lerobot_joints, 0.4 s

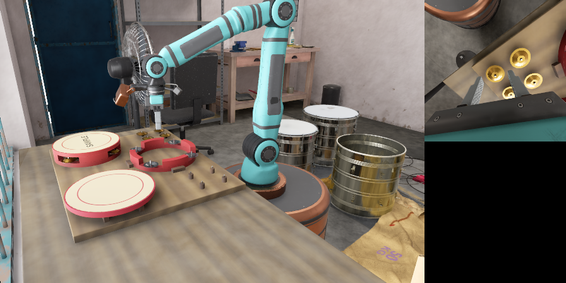R joints 9 -9 124 0 65 12, 527 -71 56, 0 1 -100, 36 93 0, 54. Camera 931 1053 424, -47 -81 -35, -87 50 0
{"j1.pos": 8.8, "j2.pos": -8.7, "j3.pos": 123.9, "j4.pos": 0.3, "j5.pos": 64.8, "j6.pos": 12.4, "grip.pos": 49}

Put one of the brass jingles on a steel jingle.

{"j1.pos": 8.7, "j2.pos": -8.1, "j3.pos": 125.3, "j4.pos": 0.3, "j5.pos": 62.9, "j6.pos": 12.5, "grip.pos": 49}
